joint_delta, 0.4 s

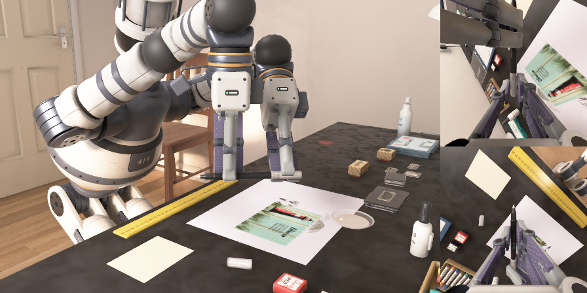R joints 162 -23 -66 58 58 -101 -70, 535 -244 111, 0 0 -100, -63 78 0, 10. L joints 150 -8 79 49 -66 -52 96, 599 -182 106, 44 -54 -72, -44 56 -70, 13. Torso joints 239. Camera 874 -734 314, -57 78 -28, 81 59 1

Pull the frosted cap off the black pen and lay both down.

R507494500525495505483490 L481498509441516481438487
